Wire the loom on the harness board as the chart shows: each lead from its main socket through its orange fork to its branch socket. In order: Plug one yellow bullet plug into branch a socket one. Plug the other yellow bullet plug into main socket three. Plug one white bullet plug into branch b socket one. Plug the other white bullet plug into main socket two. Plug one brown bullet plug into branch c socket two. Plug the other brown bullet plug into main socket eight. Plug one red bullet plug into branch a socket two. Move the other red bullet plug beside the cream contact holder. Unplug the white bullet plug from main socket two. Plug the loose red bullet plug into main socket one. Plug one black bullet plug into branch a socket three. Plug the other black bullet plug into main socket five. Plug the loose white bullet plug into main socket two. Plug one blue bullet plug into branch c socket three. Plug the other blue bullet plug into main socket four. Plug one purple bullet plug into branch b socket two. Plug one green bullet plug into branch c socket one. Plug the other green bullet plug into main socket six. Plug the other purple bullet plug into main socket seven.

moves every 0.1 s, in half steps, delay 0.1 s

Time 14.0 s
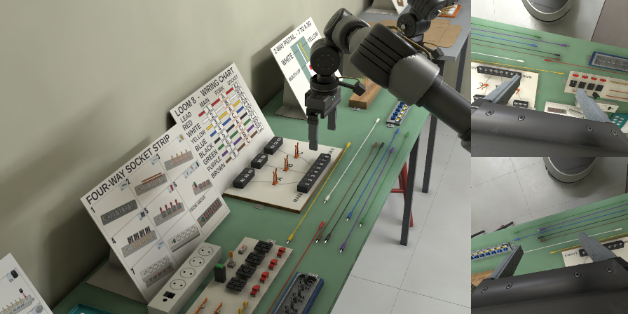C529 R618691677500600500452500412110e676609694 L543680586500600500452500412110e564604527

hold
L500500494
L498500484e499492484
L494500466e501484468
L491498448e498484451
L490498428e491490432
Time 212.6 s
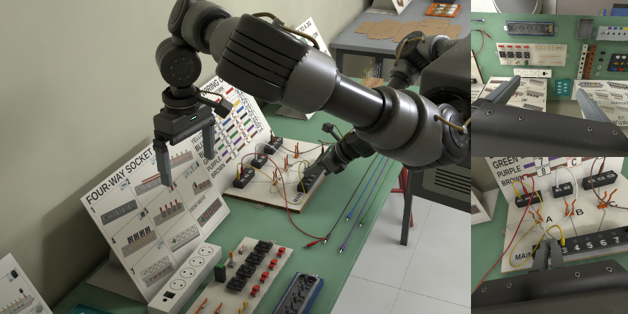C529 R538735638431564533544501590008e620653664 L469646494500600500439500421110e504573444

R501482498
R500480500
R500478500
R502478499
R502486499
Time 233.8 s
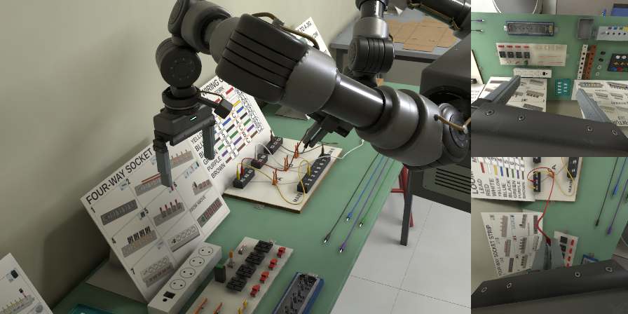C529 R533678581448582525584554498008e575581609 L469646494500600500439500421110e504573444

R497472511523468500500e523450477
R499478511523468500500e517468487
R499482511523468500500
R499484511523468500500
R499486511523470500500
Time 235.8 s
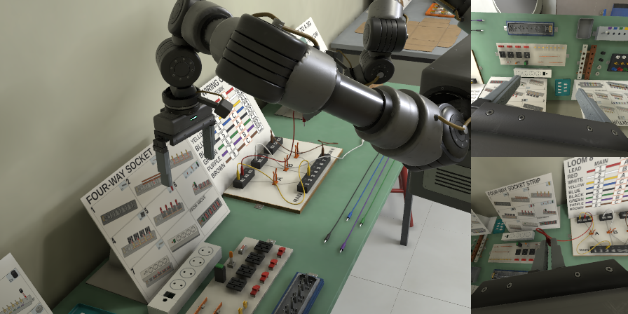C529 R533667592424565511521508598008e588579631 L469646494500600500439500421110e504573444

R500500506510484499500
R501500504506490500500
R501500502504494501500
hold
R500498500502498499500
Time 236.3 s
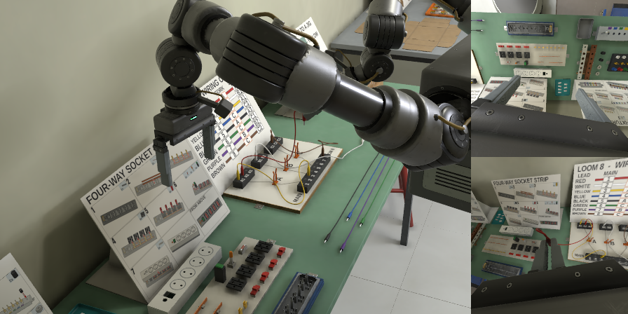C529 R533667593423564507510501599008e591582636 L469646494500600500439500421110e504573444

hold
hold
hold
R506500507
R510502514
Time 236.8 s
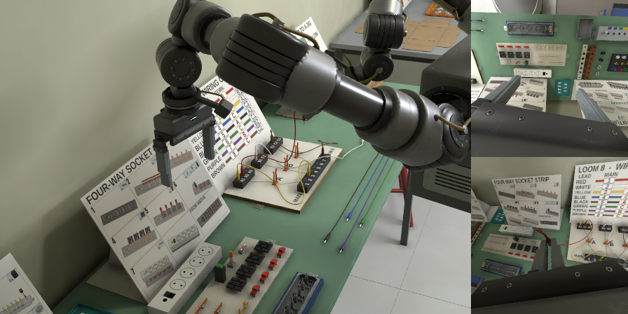C529 R533666593424564507509500600008e591582637 L469646494500600500439500421110e504573444

R518504526
R523504535
R528504540
R526504538
R521504529
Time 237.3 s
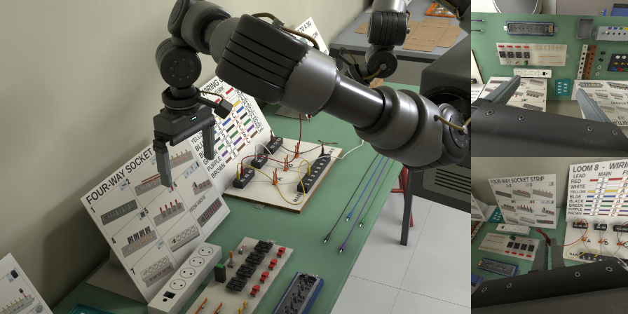C529 R538667601424564507509500600008e599586648 L469646494500600500439500421110e504573444

R514502519
R507500509
hold
R500500500
hold
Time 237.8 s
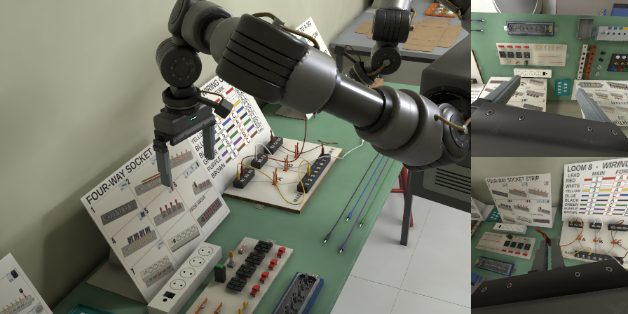C529 R540668605424564507509500600008e603587651 L469646494500600500439500421110e504573444

hold
R501506502
R503512503
R504524505
R504532505
R501542504e488540508
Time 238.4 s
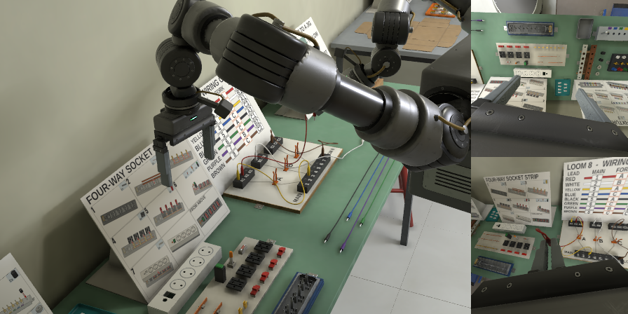C529 R541671605424564507509500600008e602592653 L469646494500600500439500421110e504573444

R500548500
R499552496
R499552496
R497544497
R499536496
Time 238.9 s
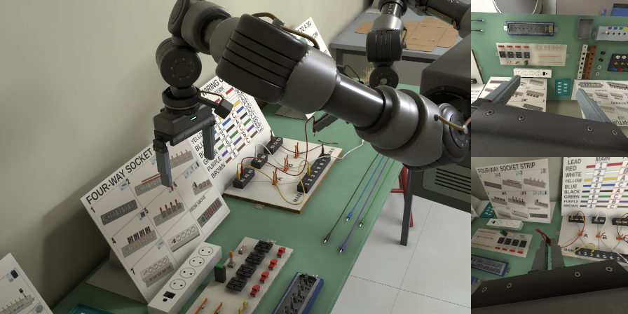C529 R540684605424564507510500600008e599606656 L469646494500600500439500421110e504573444

R499526496
R499516498
R499508498
hold
hold
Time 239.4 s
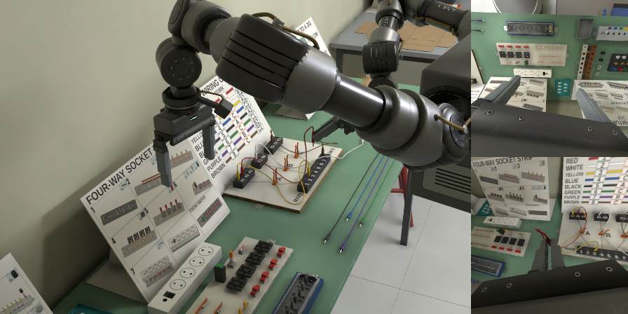C529 R540689604424564507510500600008e599612657 L469646494500600500439500421110e504573444

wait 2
R496508499500502500500
R486516496500504500500
R475530493500508500500
R464542492500512500500
R456556492500516500500e443536452
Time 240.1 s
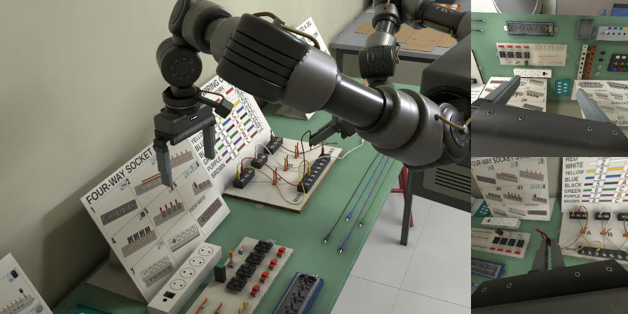C529 R536693603424564510513500599008e593616652 L469646494500600500439500421110e504573444

R453566495500518500500e444542450
R459566508500522500500e454550457
R470564525500526500500e469552465
R490556546500526500500
R508546564500522500500
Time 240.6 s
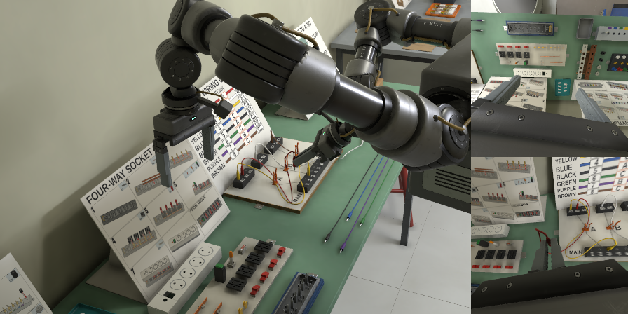C529 R526710606428565524532500595008e583628643 L469646494500600500439500421110e504572444

R525540578500518500500
R533536586500514500500
R534538582e566506562
R530540568e570512557
R523542550e560524543
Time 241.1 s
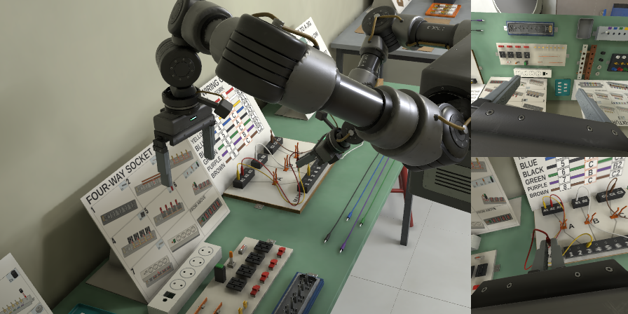C529 R532720625431565533543500590008e597632655 L469646494500600500439500421110e504573444

R515544537501500502500e543532525
R506540521e527534513
R503536510e521536508
R502530501e516534504
R502526499e511528501
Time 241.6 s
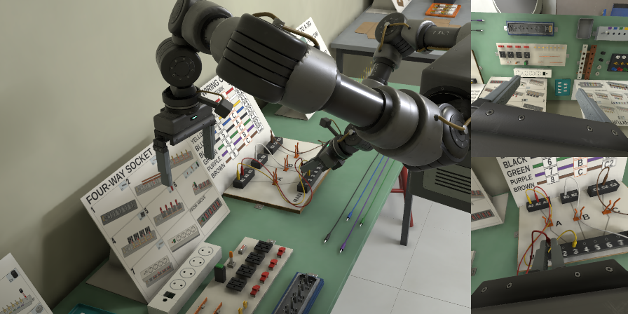C529 R535731632431564534544500590008e604641659 L469646494500600500439500421110e504573444

R500520500e506520498
R500518500e506520498
R500514500e508520500
R499512498e509516502
R499510498e509514502
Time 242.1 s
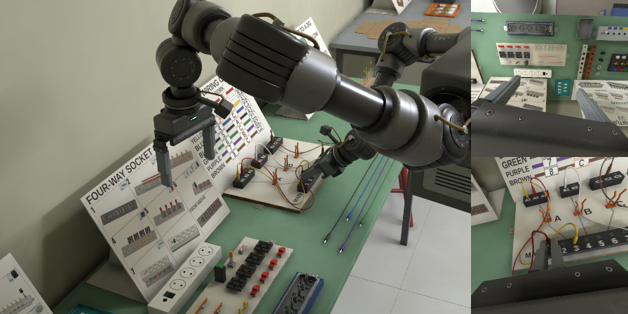C529 R535735633431564533544500590008e606647659 L469646494500600500439500421110e504573444

R502510499e511518501
Re513518502
R500510500
R500508500
hold
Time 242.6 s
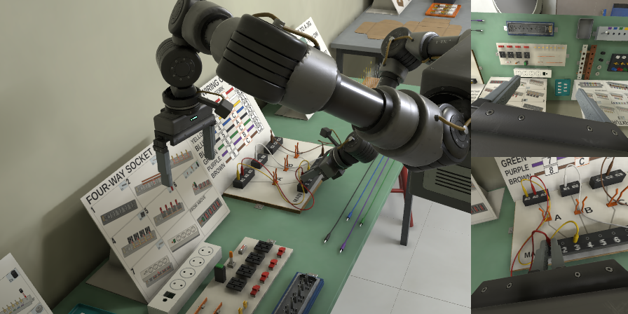C529 R535737632431564534544500590008e608650660 L469646494500600500439500421110e504573444

hold
R502510499498500499500e513516502
R502516499e515520502
R504522499499500496500e515524500
R504524499e512524499
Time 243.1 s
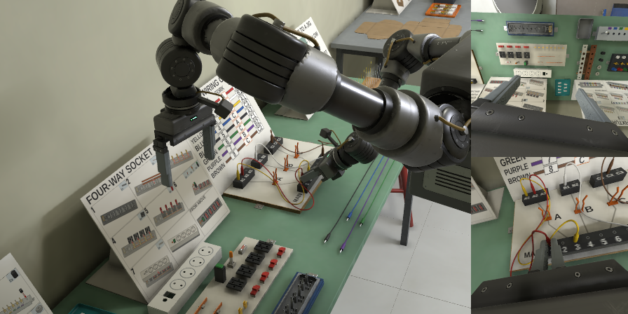C529 R535737632430563534544501590008e610652660 L469646494500600500439500421110e504573444

R504528501498498494500e515524500
R502522501e515520500
R502522501
hold
hold
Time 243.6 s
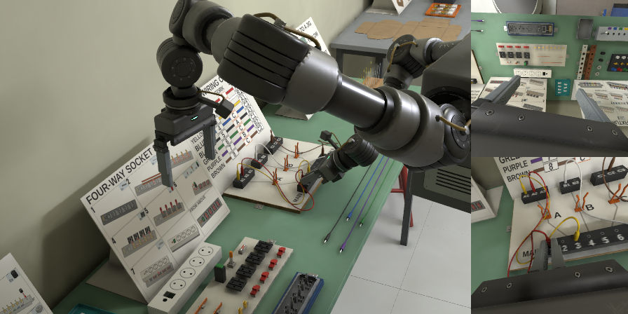C529 R535739632430563534544500590008e612655660 L469646494500600500439500421110e504573444

hold
R502510499499500496500
R500502500499500498510
R500500500499500498507
hold
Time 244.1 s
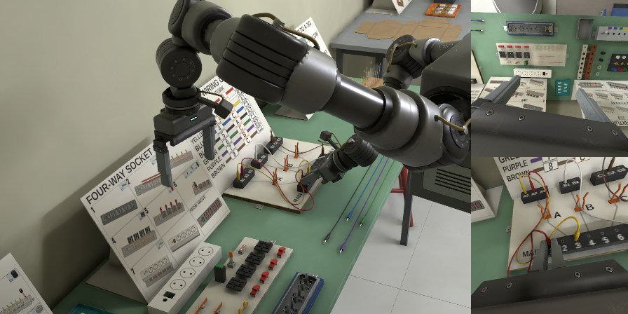C529 R535739632431564534544500590018e612655660 L469646494500600500439500421110e504573444

hold
R502498499
R506496498
R507492496
R513480494
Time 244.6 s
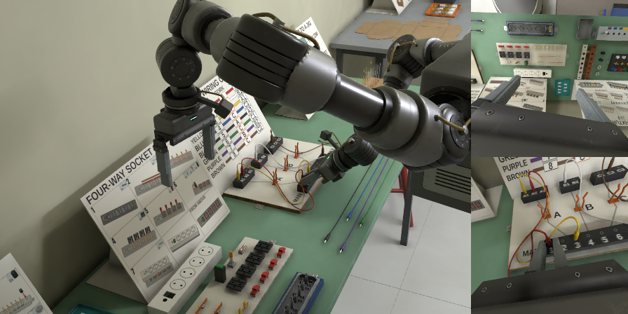C529 R536738632431564534544500590015e613655660 L469646494500600500439500421110e504573444

R518468491
R521456488498500501500
R523450485496502499500
R522450481493506498500
R519458480491508496500
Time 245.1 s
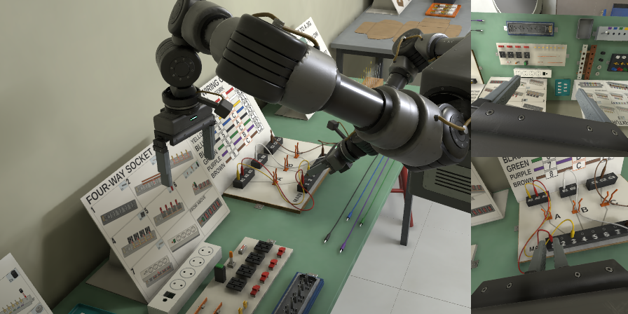C529 R541728628432566533545502589015e619653664 L469646494500600500439500421110e504573444

R515464479491508496500e518548489
R510472483490510495500e489552476
R508478483488512495500e465542466
R505482480486514496500e434508467
R504488476481518493500e397436473
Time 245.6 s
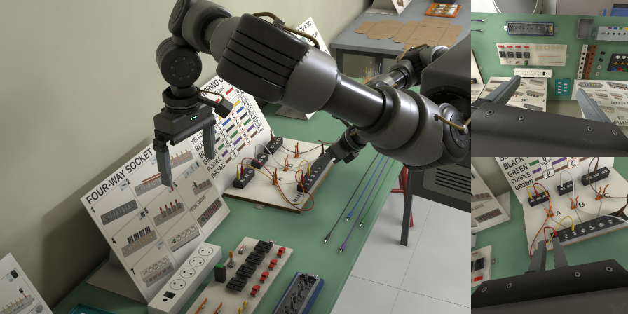C529 R545720623437571531553510584015e616662659 L469646494500600500439500421110e504573444

R502492477478524490500e387402474
R504496476475526486500e411406473
R506498469473528487500e430424474
R507496467471528487500e445428476
R507496465471526487500e457432479
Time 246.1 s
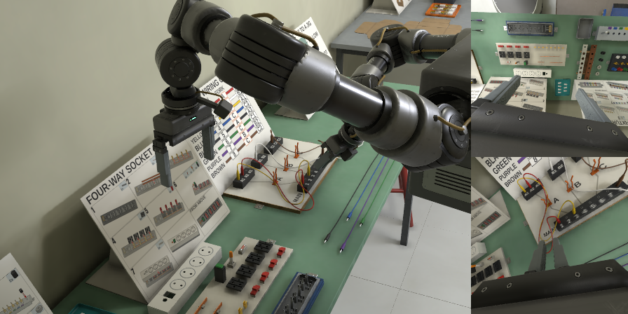C529 R545718616450582526571522567015e596641653 L469646494500600500439500421110e504573444

R504496463471526487500e466438483
R504498463472526489500e472444483
R504500463472526489500e480454489
R504504463472524489500e492480494
R504504463470524490500e504502501
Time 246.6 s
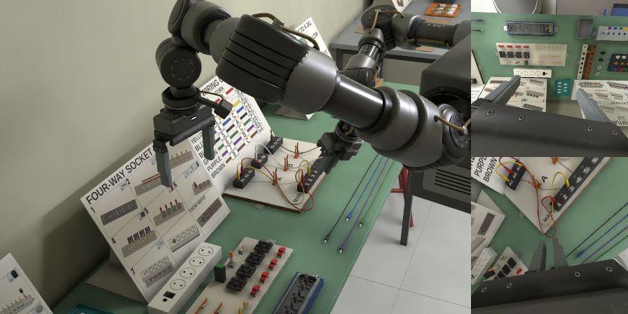C529 R546718607463592515586528543015e589629649 L469646494500600500439500421110e504573444

R504506463470526490500e505510505
R504508463470526490500
R504508463472524489500
R502508464472526489500
R502508462472526489500
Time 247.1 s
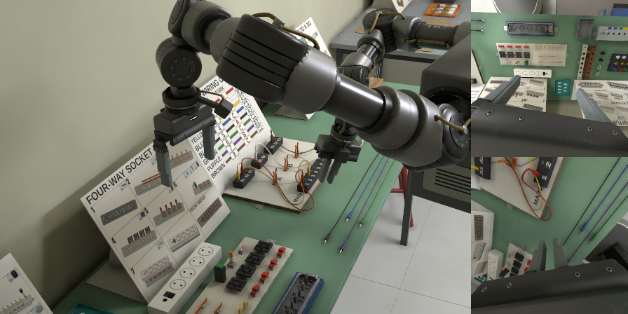C529 R547720597473596498595527514015e591633650 L469646494500600500439500421110e504573444

R502510462472524489500
R502510462473524491500e514538506
R504512463473526491500e519544509
R502514462470526490500
R502514462470526490500
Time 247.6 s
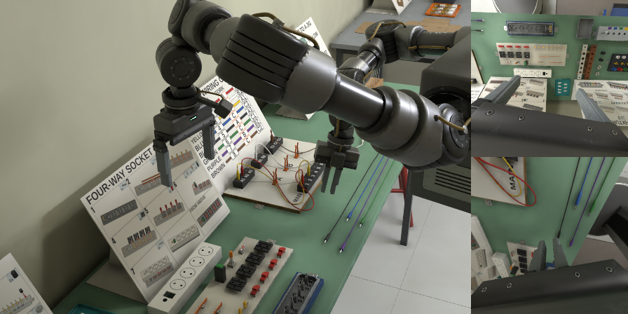C529 R548723587479596479597518486015e594642651 L469646494500600500439500421110e504573444

R500516465473526491500
R500518465474524491500
R501522468475520493500
R501522473479518493500
R502522479484516494500
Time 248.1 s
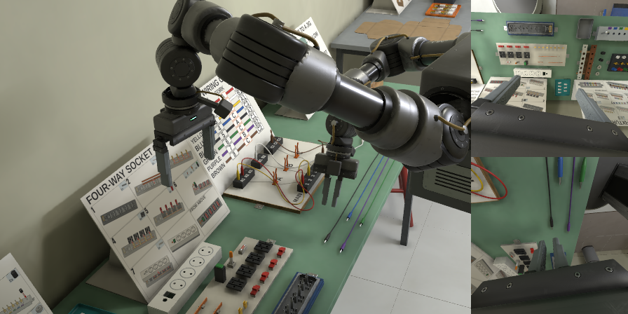C529 R548728579481591462593505464015e599652652 L469646494500600500439500421110e504573444

R499520484488510495500
R501518489491506498500
R500512494496504499500
R501510498
hold
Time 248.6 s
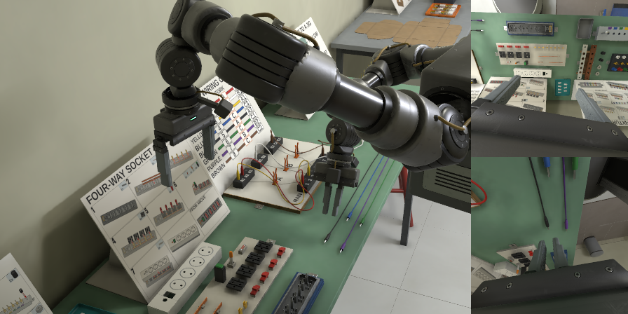C529 R548732576480589458591500458015e600657651 L469646494500600500439500421110e504573444

R500502500
hold
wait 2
R500504500496500501500
R500508500491502505500
R500516500485502506500
